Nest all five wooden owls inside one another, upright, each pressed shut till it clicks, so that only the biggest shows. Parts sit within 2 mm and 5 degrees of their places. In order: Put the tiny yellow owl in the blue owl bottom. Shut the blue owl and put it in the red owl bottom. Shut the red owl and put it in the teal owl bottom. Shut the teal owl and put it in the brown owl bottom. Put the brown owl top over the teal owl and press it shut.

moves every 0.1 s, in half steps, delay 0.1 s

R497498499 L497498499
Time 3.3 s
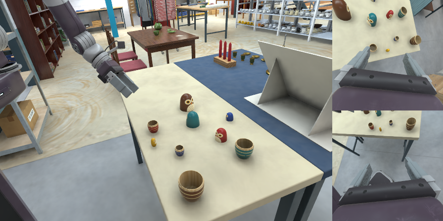C531 R416551327554573543561501421094e365444310 L470571412564573475497470405094e404466421

B502502500
B505508500
R501500502 L501500502 B510516500
B516524500
B522532500
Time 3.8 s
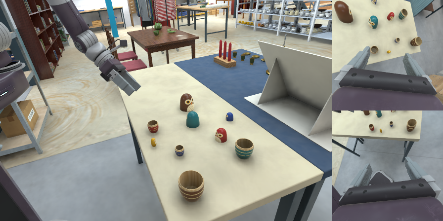C531 R419551330554573543561501421094e368444314 L473570415564573475496471404094e406466424

B526538500
B529543500
B532548500
B535552500
B537555500
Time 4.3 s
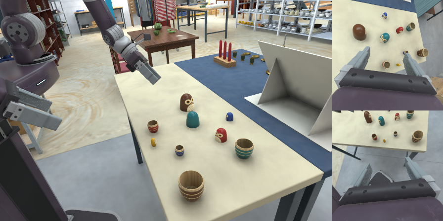C531 R439551351554573543561501421094e385444333 L493571436564573475496470405094e424466443

B538556501
B538556501
B537555500
B535552500
B533549500
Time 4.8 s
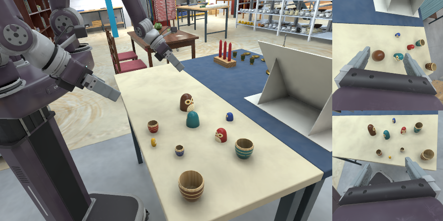C531 R465552379553573543561501421094e411444360 L518571464564573475497470405094e449466470

B530545500
B526539500
B522532500
B517525500
B512518500
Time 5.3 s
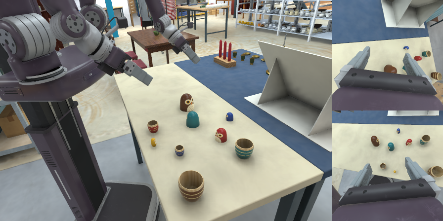C531 R484552399553573542561501421094e432444382 L537571484564573475497470405094e470466493

B507510500
hold
hold
hold
hold
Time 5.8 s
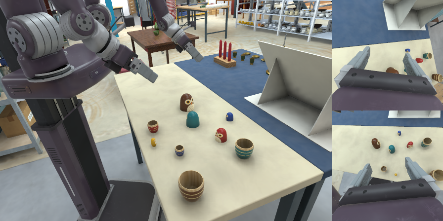C531 R485551401554573543561501421094e434444385 L538571486564573475497470405094e472466495

hold
hold
hold
hold
R496514498498498501460
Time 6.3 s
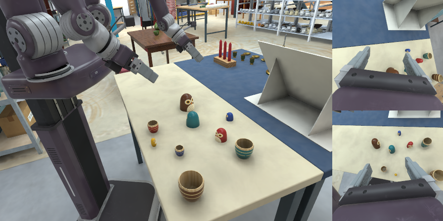C531 R485552401554573543561501421094e434444385 L539571486564573475497470405094e472466495

R497532495496498505460
R497560490492496510460
R497584488488494514500
R496598486484492516500
R492604484483492518500
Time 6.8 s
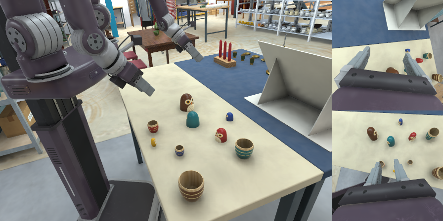C531 R485567399545580539565501424037e444452381 L539571486564573475497470405094e472466495

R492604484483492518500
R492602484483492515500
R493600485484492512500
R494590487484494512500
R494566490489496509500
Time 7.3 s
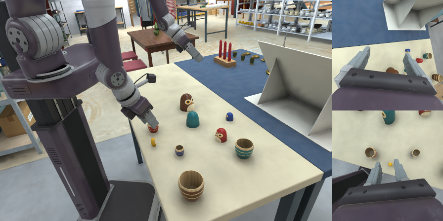C531 R484596395530590531571501429037e462473378 L539571486564573475497470405094e472466495

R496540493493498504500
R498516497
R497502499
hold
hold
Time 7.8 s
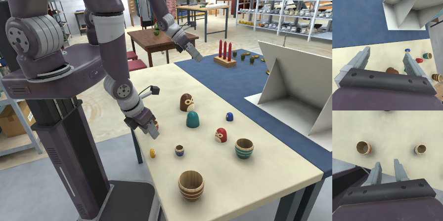C531 R484604394526593527572500430037e465482379 L539571486564573475497470405094e472466495

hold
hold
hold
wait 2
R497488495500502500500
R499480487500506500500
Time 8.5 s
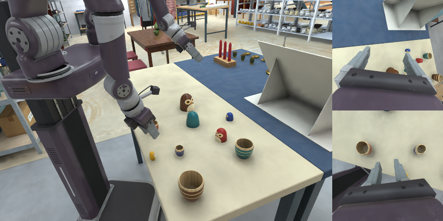C531 R484604394526593527572500430037e465482379 L539571486564573475497470405094e472466495

R499480468500514500500
R499486447500522500500
R500498437500526500500
R503510440500524500500
R500518458500518500500
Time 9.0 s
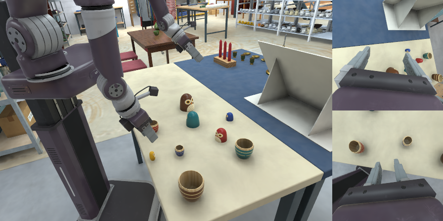C531 R484601382531592522558500419037e462479369 L539571486564573475497470405094e472466495

R497520479e506520483
R498512492e508512493
R499502498497502499500e501504502
hold
R498498501
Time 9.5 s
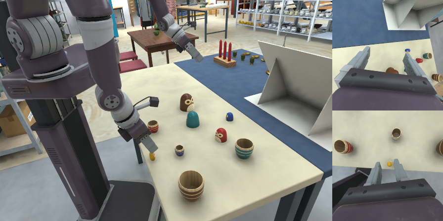C531 R484604377532593520553500415037e462482367 L539571486564573475497470405094e472466495

R500500500
R505508501
R510516501
R507520500
R503522501
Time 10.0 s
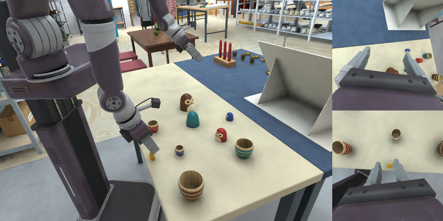C531 R485606377532593520553500415037e464484367 L539571486564573475497470405094e472466495

R500516500
R497508499
hold
hold
R498498501500500500476
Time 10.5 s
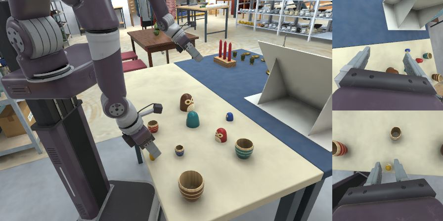C531 R486610377532593520553500415037e465488367 L539571486564573475497470405094e472466495

hold
hold
R498500501500500500497
R498498501
R498486501
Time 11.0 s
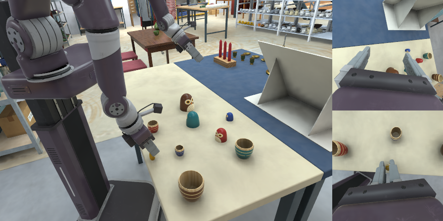C531 R486610377532593520553500415015e465488367 L539571486564573475497470405094e472466495

R503470501
R521450499500502500500
R539436500500504500500
R558448503500506500500
R567468502502508499500
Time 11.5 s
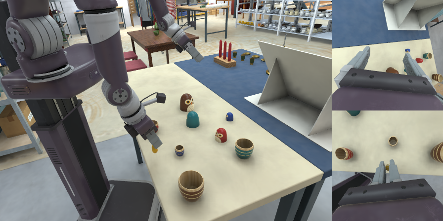C531 R491600377532593519551499414015e464478370 L539571486564573475497470405094e472466495

R549492501502506499500
R525508499500504500500
R509508499
hold
hold
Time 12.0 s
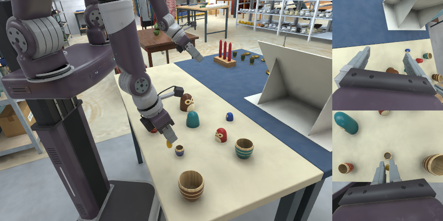C531 R502598377533593518547500412015e469477372 L539571486564573475497470405094e472466495

hold
R509500507
R521504511
R530510515
R532520518
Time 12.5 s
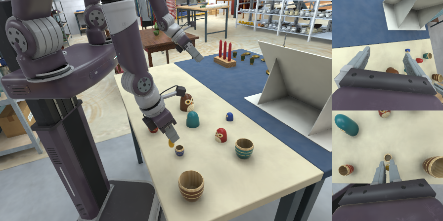C531 R505599379533593518547500412015e472478374 L539571486564573475497470405094e472466495

R522528513
R509532507
R501528502
R497522499
R496514500
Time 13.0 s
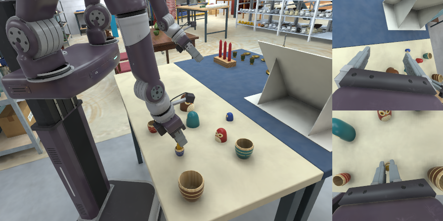C531 R510606382533593518547500412015e475485375 L539571486564573475497470405094e472466495

R497506499
R497502499
R500500500500500500522
hold
R497498499
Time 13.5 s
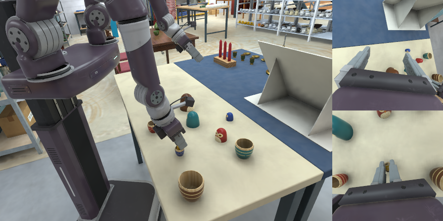C531 R509609381533593518547500412017e476487375 L539571486564573475497470405094e472466495

hold
hold
R498498501
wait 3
R501486502
R508472509500498500512
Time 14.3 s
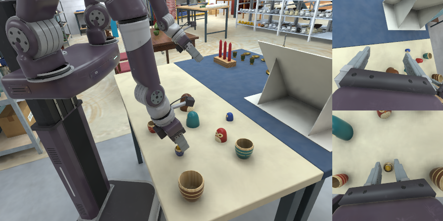C531 R509608381533593518547500412037e476487375 L539571486564573475497470405094e472466495

R526464528501492497500
R549464547501488497500
R565470561502486499500
R573478568502484499500
R576484569501484497500
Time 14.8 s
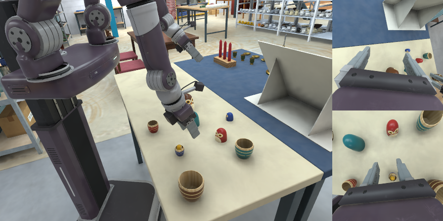C531 R520600391532592521554500416049e480481382 L539571486564573475497470405094e472466495

R576488571502486496500
R576490571503486498500
R577494570503486498500
R577502570502488496500
R576506569502488496500
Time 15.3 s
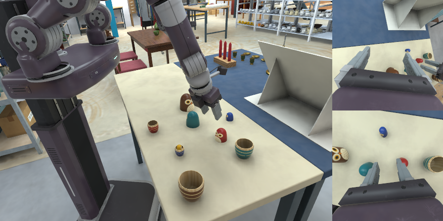C531 R541598410530592526566500424049e489484394 L539571486564573475497470405094e472466495

R574514565502490496500
R565522557502492496500
R544524539503494498500
R523522519
R508512505
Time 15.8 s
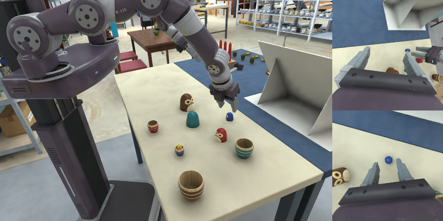C531 R559603426528591530572500431049e494501403 L539571486564573475497470405094e472466495

R500504500501500497500
hold
hold
hold
hold
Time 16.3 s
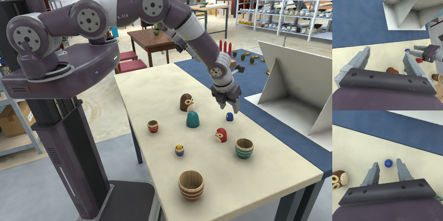C531 R560605427529591530572500431049e495503403 L539571486564573475497470405094e472466495

R496498498
R495496496
hold
hold
hold
R503510505
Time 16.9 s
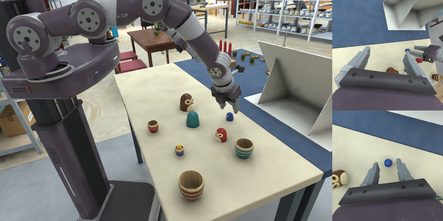C531 R560604427529591530572500431049e494503403 L539571486564573475497470405094e472466495

R507520512
R506528510
R502532503
R499524498
R497510499
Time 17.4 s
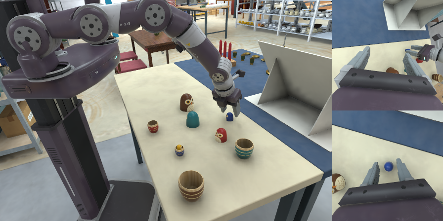C531 R562611429529591530572500431049e495511404 L539571486564573475497470405094e472466495

hold
hold
hold
R498498497500500500475
hold
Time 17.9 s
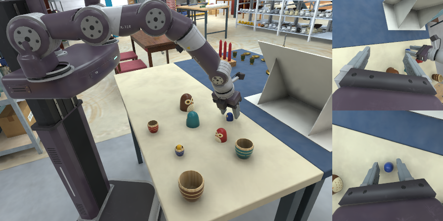C531 R562612429529591530572500431049e495512404 L539571486564573475497470405094e472466495

hold
hold
R497496499
R497486499500500500493
R492472495500500500504
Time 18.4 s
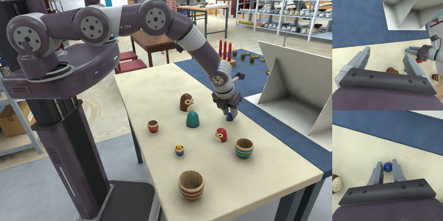C531 R562612429529591530572500431028e495512404 L539571486564573475497470405094e472466495

R473458479500502500500
R452452459500504500500
R434454444500506500500
R423462434501508502500
R417470431499510503500
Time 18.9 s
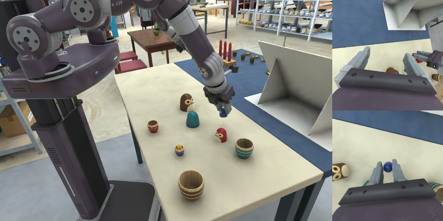C531 R552601420532590529569499428028e493495400 L539571486564573475497470405094e472466495

R416474429499510503500
R414480430499510503500
R414484430499510503500
R414486430498512501500e467466452
R414488430500512500500e470470450
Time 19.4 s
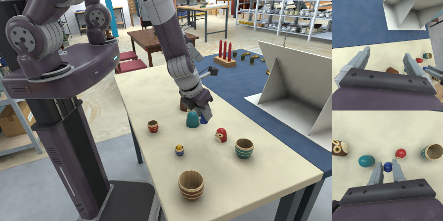C531 R530595401534590526561500421028e484479389 L539571486564573475497470405094e472466495

R416494429501514502500e467480450 Le502500499
R418498430499514503500
R420506434499514503500
R429514440500514500500
R452520459500510500500
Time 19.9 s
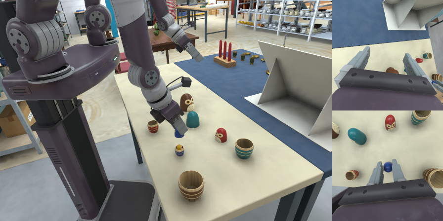C531 R508594382537590522550500414028e475474375 L539571486564573475497470405094e472466495

R473520479498506501500
R489514493
R496504498
hold
hold
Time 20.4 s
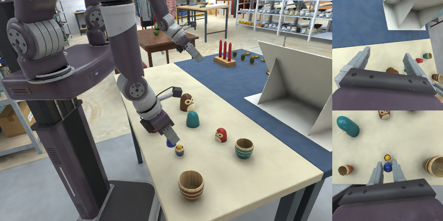C531 R503598378537591520547500412028e472477370 L539571486564573475497470405094e472466495

hold
hold
hold
R499498503
hold
hold
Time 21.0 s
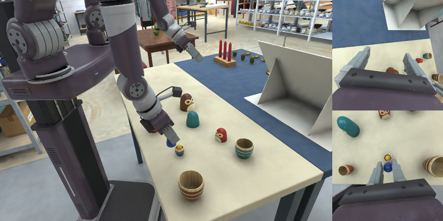C531 R503598378537591520547500412028e472477370 L539571486564573475497470405094e472466495

hold
R510502505
R522508513
R526518517
R525528515
R514528508
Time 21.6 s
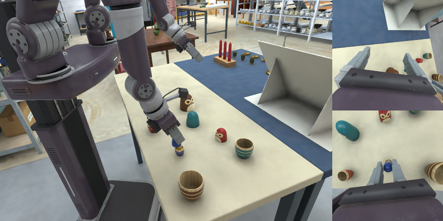C531 R508601381537591520547500412028e475480372 L539571486564573475497470405094e472466495

R503522501
R497516499
R497512499
R498510501
R498508501
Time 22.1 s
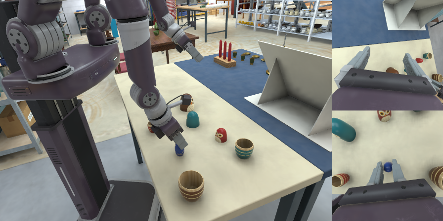C531 R509607381538590520547500412028e478486373 L539571486564573475497470405094e472466495

hold
R497508499
hold
hold
R498494501
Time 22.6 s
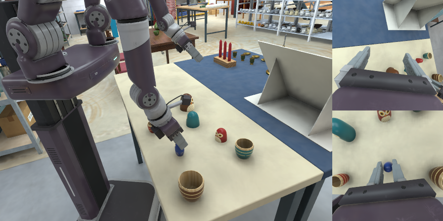C531 R509607381538590520547500412028e478486372 L539571486564573475497470405094e473466495

R497480502
R488458512500494500500
R473440525500486500500
R454440544500478500500
R441450557503470501500
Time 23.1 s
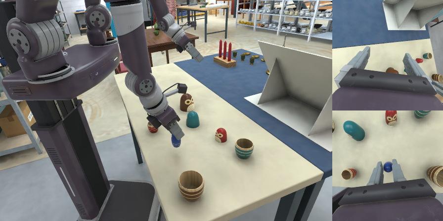C531 R505597385536591522553499415028e474478375 L539571486564573475497470405094e472466495

R435462563503466501500
R435472563501466502500
R437480561501464502500
R438488560503464501500
R442496556503466501500
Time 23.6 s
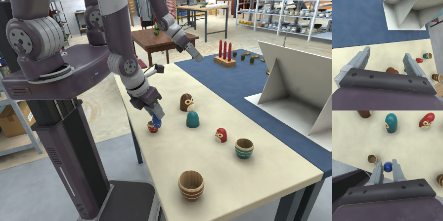C531 R487589404527591533579499438028e467467385 L539571486564573475497470405094e473466495

R447504548503470501500e509506527
R461514533501480502500e514514520
R479518515500488500500e508520509 Le502502499
R490512506
hold
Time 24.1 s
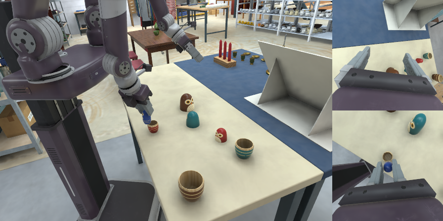C531 R480592412521591537588500452028e468470390 L539571486564573475497470405094e473466495

hold
hold
hold
R506500510
R512504523
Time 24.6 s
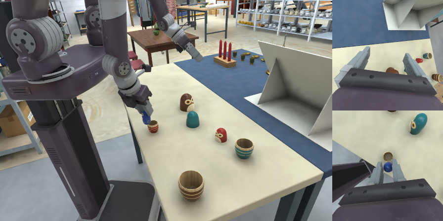C531 R480592412521591537588500452028e468471390 L539571486564573475497470405094e473466495

R516516530
R517528532
R510536520
R501540506
R499534498
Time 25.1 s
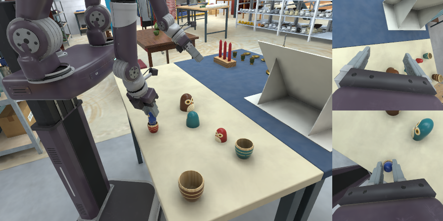C531 R484599419520591537588500452028e472477397 L539571486564573475497470405094e473466495

R498526497
R496516498
R497508499
R497504499
R497502499500500500521
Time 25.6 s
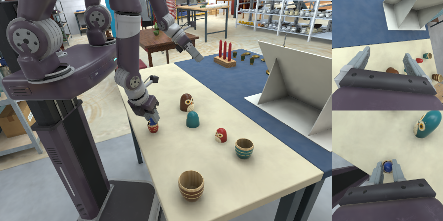C531 R483605419520591537588500452028e475484397 L539571486564573475497470405094e473466495

hold
R498498501
hold
R499498498
hold
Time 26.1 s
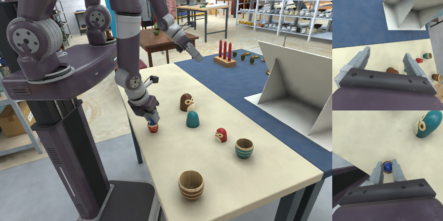C531 R484605419520591537588500452036e475484397 L539571486564573475497470405094e473466495

hold
hold
hold
R497484499
R502470499500500500512
R519462493500506500500
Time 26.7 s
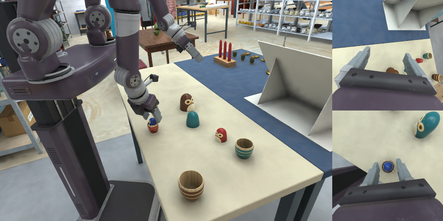C531 R484602419521591537588500452059e473481397 L539571486564573475497470405094e473466495

R542460484500512500500
R572466476500518500500
R591474469500522500500
R599482466500524500500
R600488465500524500500
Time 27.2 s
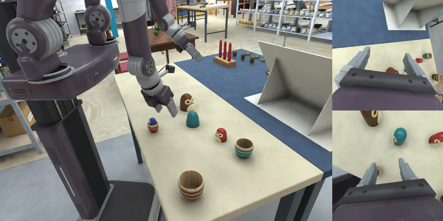C531 R501594412525591534580500439061e474474393 L539571486564573475497470405094e473466495

R600494465499522498500
R600498465501522497500
R600504465501522497500
R599510464499520498500
R594518467499518498500
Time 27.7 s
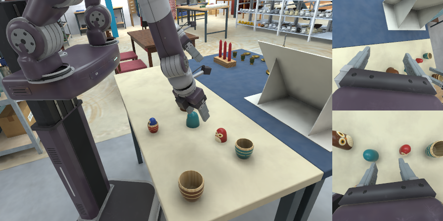C531 R529594402532591528565501424061e483477388 L539571486564573475497470405094e473466495

R583526471499516498500
R556526480499510498500
R527522491501506497500
R508512498
R500504500
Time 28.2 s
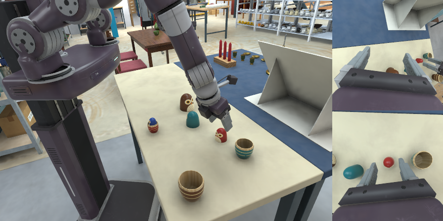C531 R545601397535590525557501418061e490489385 L539571486564573475497470405094e473466495

R498500501499500498500
hold
hold
R505504504
R508514509
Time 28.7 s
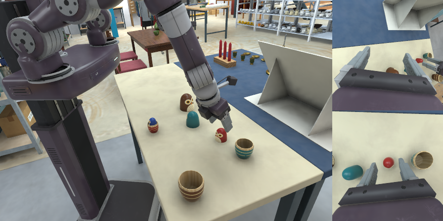C531 R545602397535590524557500418061e490489386 L539571486564573475497470405094e473466495

R505530509
R503542505
R501538502
R499526498
R499514498
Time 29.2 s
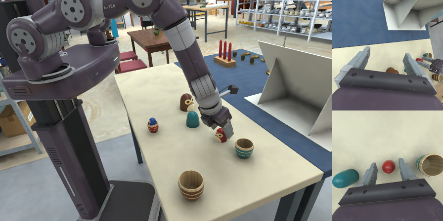C531 R547611398535590525557500418061e493498387 L539571486564573475497470405094e473466495

R497506499
hold
hold
hold
R497498499500500500475
hold
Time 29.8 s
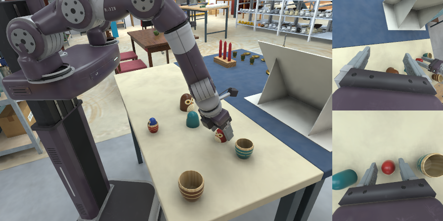C531 R547612398535590524557500418061e493499387 L539571486564573475497470405094e473466495

hold
hold
R497490499
R496476500500500500493
R480458502500496500504
